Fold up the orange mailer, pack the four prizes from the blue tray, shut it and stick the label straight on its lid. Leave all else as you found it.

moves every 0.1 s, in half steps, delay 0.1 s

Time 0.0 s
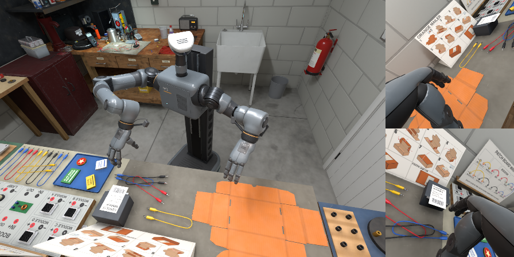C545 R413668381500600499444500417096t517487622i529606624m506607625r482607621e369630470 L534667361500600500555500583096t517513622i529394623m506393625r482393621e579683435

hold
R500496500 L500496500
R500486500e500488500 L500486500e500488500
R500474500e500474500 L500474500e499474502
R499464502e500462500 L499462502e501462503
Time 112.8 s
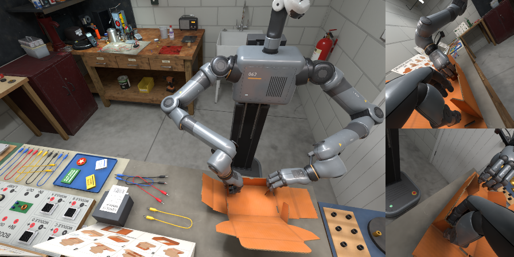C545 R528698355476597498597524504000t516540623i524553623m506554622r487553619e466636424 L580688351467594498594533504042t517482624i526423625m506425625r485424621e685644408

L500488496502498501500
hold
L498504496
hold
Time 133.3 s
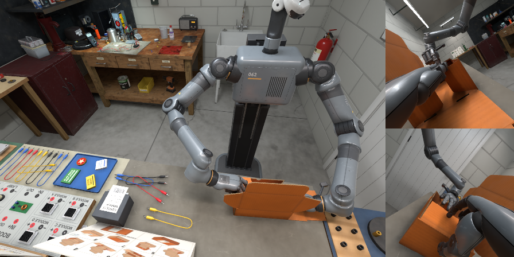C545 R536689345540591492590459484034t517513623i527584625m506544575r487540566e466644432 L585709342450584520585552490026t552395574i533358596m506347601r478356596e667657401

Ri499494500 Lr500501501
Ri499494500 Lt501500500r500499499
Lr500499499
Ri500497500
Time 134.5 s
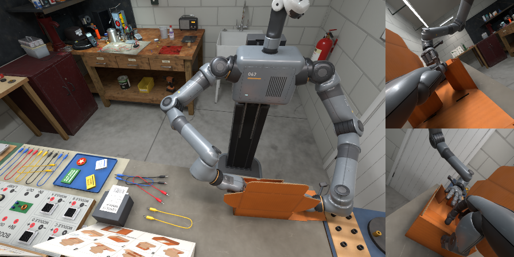C545 R536691345523597496596477483011t517527622i525564623m506544569r487540561e465639428 L585709342450585520585552490026t550395574i533358596m506347601r478356597e667657401

R504510498503500511500m500500497 Lr500501501
R501512498502498508500t500503500m500500497r500501498 L504514500
R501512498502498508500t500500501i500502500 Lt504502500
R500512500502500508500r500501500 Lt503501500r500501501
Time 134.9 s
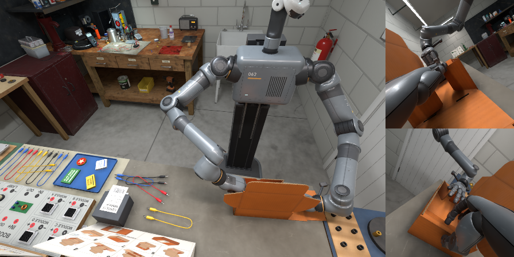C545 R535692345515599497597485483010t517528622i525564623m506544565r487541558e465637426 L585709342450584520585552490026t550394574i533358596m506347601r478357597e667657401

R498512499501500510500m500500502r500500502 L502514501t506502500
R496510500502500508500t500501499m500500503r500500503 Lt506502500r500501501
R493510500502500508500t501500499m500500504r500500503 Lt506502500
R493510500502500508500m500500504r500500503 L502514501r500500501
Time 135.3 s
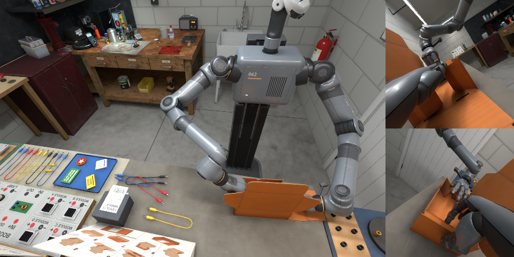C545 R535693345509600498598491483011t517527623i525567623m506544567r487541560e466636425 L585709342450585520585552491026t550395574i533358596m506347601r478357598e667657401

hold
R498506499501500503500i500498500
Rt500502500i500496500r500499501 Lr500498498
Rm500500501
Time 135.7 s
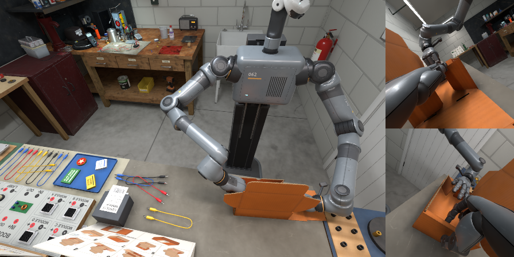C545 R534694346506600499598494482012t517527622i525568624m506544571r487541563e466636425 L585709342450585520585552490026t550395574i533358596m506347601r478357599e667657401

hold
Lt505502500r500499499
Lr500499499
Lt504501500r500499499
Lt504501501r500501500
hold
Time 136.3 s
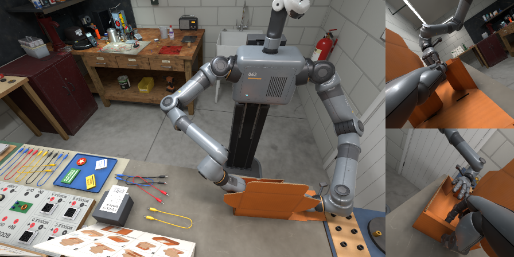C545 R534694346506600499598494482010t518529622i525567624m506544571r487540563e466636425 L585709342450585520585552490026t550395573i533358596m506347601r478354595e667657401

Lt502501501
Lt503501500
Lt503501500r500499499
hold
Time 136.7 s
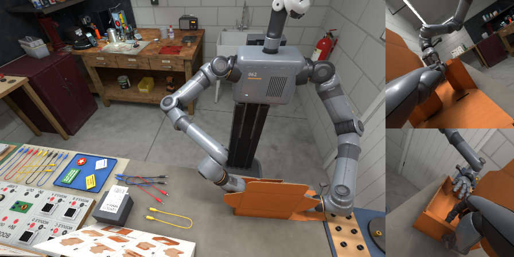C545 R534694346506600499598494482010t518529622i525567624m506544571r487540563e466636425 L585709342450585520585552490026t549395574i533358596m506347601r478355596e667657401

hold
Lr500500501
hold
Lt503501500r500502502
Lr500502502
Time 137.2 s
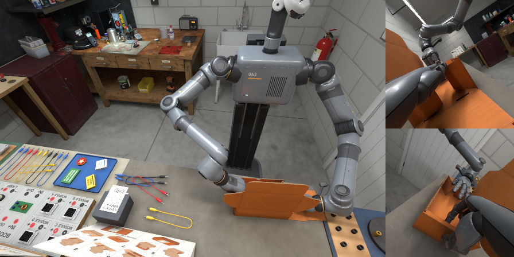C545 R534694346506600499598494482010t518529622i525567624m506544571r487540563e466636425 L585709342450585519585552490026t549395574i533358596m506347601r478354595e667657401

Lr500501501
Lr500500501
Lt504501500
Lt503501500
Lt504501500
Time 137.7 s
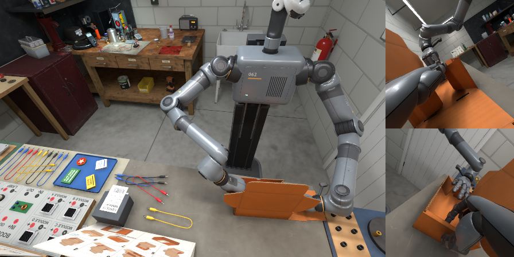C545 R534694346506600499598494482010t518529622i525566624m506544571r487540563e466636425 L585709342450585519585552490026t549395574i533358596m506347601r478355597e667657401

Lt503501500
Lt504501500
Lt503501501r500500499
Lt504501501
Lt503501501
hold
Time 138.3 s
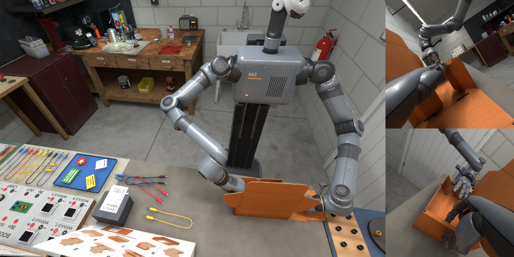C545 R534694346506600499598494482010t518529622i525566624m506544571r487540563e466636425 L585709342450585519585552490026t550395574i533358596m506347601r478357599e667657401

Rt500502500i500495499
Lr500498496
Lr500497495
Lr500497495
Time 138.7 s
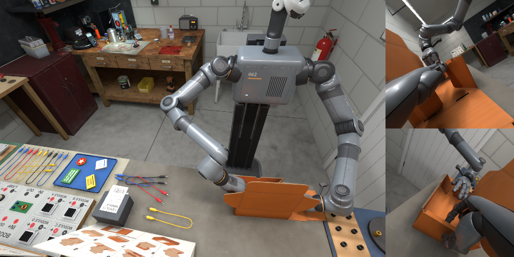C545 R534694346506600499598494482008t518530622i525566624m506544571r487540563e466636425 L585709342450585519585552490026t550395574i533358596m506347601r478358600e667657402

Lt503500500r500497494
R500502500502498508500 Lr500497493
R503502499503498518500 Lr500497493
R503500499504498521500t500499500i500497500r500500501 Lt504502499r500497493
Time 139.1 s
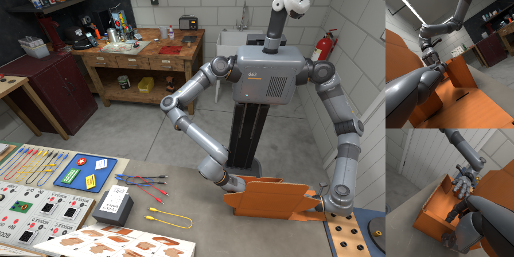C545 R534694346503600499598497483008t518530622i525566624m506544571r487540563e466635424 L585709342450585519585552490025t551394574i533358596m506347601r478356596e667657402

R504500500504498521500t499496501i500501501m500500502r500500502 Lr500498498
R506506501503498525500t499494501i500503501m500500503r500500503 Lt503501500
R505510499505498531500t499494501i500504500m500500503 Lr500501502
R508510495506498532500t500495500i501505500 Lt502500501r500502503
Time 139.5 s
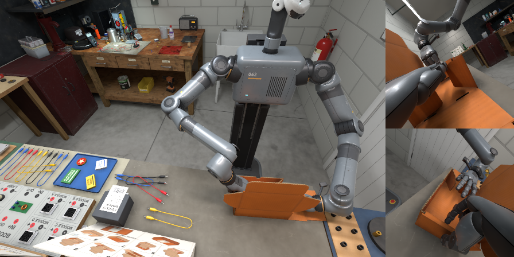C545 R535694346487599502598513484012t517527623i525567625m506544573r487540565e468633419 L585709342451585519585552490026t551395573i533358596m506347601r478353591e667657402

R508512495505500531500i500502500 Lt502501500
R507514497503500523500t500497500i500503500 Lt504502500r500501503
R504516498502500513500t500497500i500502500 L503512502
R504516498500500507500 Lr500501502
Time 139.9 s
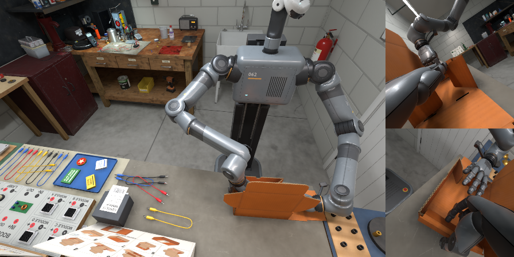C545 R536696346466594506593534485019t517522623i526572625m506544575r487540566e473632412 L585709342450585519585552490026t551395574i533358596m506347601r478354594e667657402

R504518498500500507500i500501500 Lr500501502
R504518498501500505500 Lt503501501
R504516498501500505500t500502500i500501500 Lr500501501
R503512499t501505500i500496500 Lt502500501r500501502
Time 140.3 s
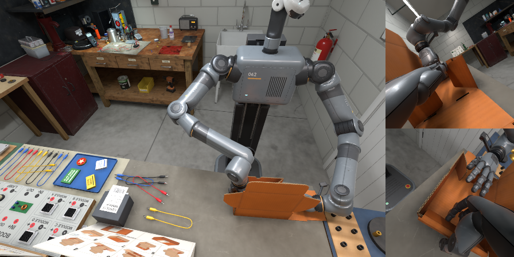C545 R536699345461592506591539485023t517520623i526574625m506544575r487540566e476633410 L585709342450585519585552490026t551395574i533358596m506347601r478355596e667657402

Rt502520496i499481496m500500498r500500498 Lr500501501
R498504499t503532490i497469489m500500497r500500497 Lt502501500r500501501
Rt503535487i497468487 Lt505502500
Rt503531488i498471487m500500497r500500497 Lt506502500
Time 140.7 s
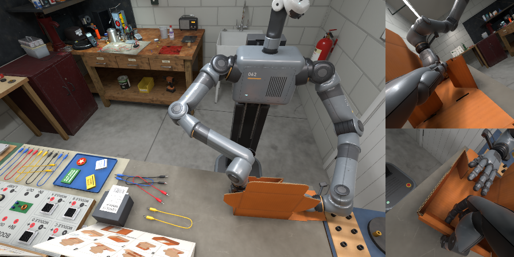C545 R536700345460592507590540485009t517529622i525565623m506544573r487540565e476634410 L585709342450585519585552490026t551395574i533358596m506347601r478357599e667657401

Rt504529488i499484493m500500497r500500497 Lt506502500
R505502499t504530488m500500497
R504500498500498500500t504530487m500500497r500500497
R504500498500498500500t504528488i499485493m500500497r500500497 Lt506502500r500497495
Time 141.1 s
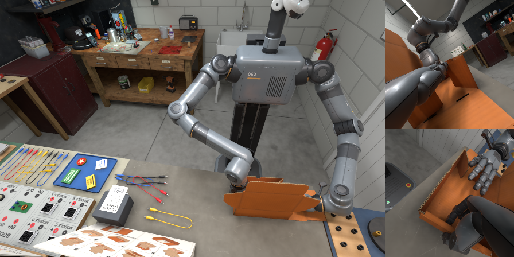C545 R535700346461592507591540485000t517533621i524554620m506544569r487541562e476634410 L585709342451585519585552490026t552395574i533358596m506347601r478359601e667657401

R503500499500500500500m500500497r500500497 Lr500497495
R501498498500500500500 Lr500497494
R501498498500500500500t504530487m500500497r500501498 Lt505502500r500497494
R498498499 Lr500497494
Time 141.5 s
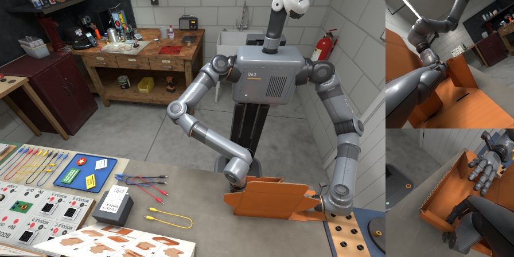C545 R535700346462592506591538486000t517533621i524554620m506544566r487543561e475633411 L585709342451585519585552490026t553395574i533358596m506347601r478357599e667657402

R497498501498502499500 L503512502r500497494
Lr500495492
Lt504501500r500500499
Rt503529487m500500499r500500498 Lt503501500r500501502
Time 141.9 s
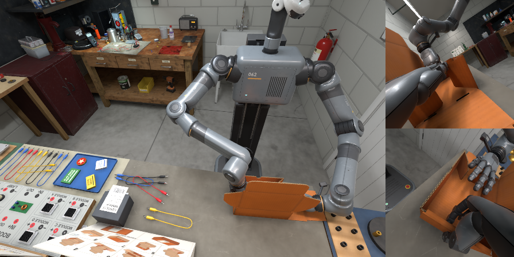C545 R535700346464593506592537485000t517534621i524555621m506545564r486544560e474633412 L585709342451585519585552491027t553395574i533358596m506347601r478353591e667657402

Lr501503505
Lt502501500
Lr500501503
Lr500501502
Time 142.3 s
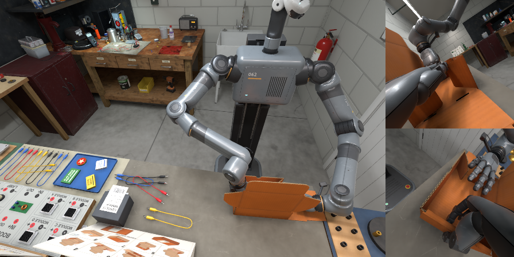C545 R535700346463593506592537485000t517534621i524555621m506545564r486545559e474633412 L585709342451585519585552490027t552395573i533358596m506347601r478355594e667657402

Rt502526489i499486494 Lt502500501r500501502
R498510496t501521491i499491496 Lt503501501r500501502
R497520498t501518493i500494498 L502512501t501500501
R497522498t500516494i500496499r500498499
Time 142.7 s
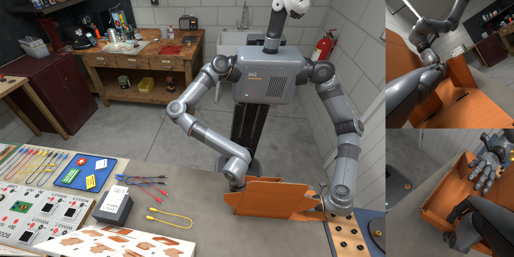C545 R535700346463593506592537485000t516534621i524555621m506545563r486545559e475634412 L585709342450585519585552490026t551395574i533358596m506347601r478355596e667657402

R497524498t500515495i500498500 Lt502501500r500501501
R496528500t500514496i500499501 Lt502501500
R496528500t500514496i500499501r500499499 Lt503501500
Rt501513496i500499500 Lt504501500r500501501
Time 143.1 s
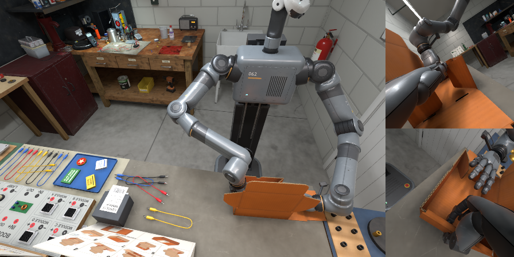C545 R535702346463593505591537485001t515533621i524556621m506545563r486544557e475634412 L585709343450585520585552490026t550395574i533358596m506347601r478356597e667657401

R496518500t501511497
R496504500t500504499i500499500 L503512499
R496488500t500499500i500501500r500500501 L501512498r500501501
R496484500t500499500i500501500 Lr500500501
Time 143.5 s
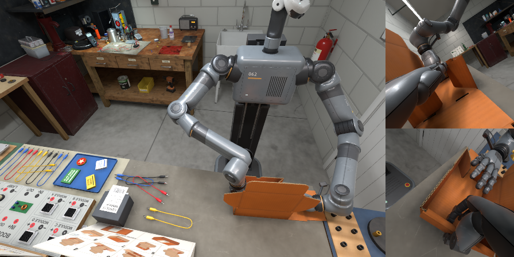C545 R535702346462593505591538486001t515533621i524557622m506545563r486544556e475634412 L585709342450585519585552490026t551395574i533358596m506347601r478357598e667657402

R497484498t500498500i500502500
R497490498t500498500i500502500 Lt504502500r500499500
R498490499t500496500i500503500 Lr500499499
R496472500500500488500i500503500 L503512502r500501501
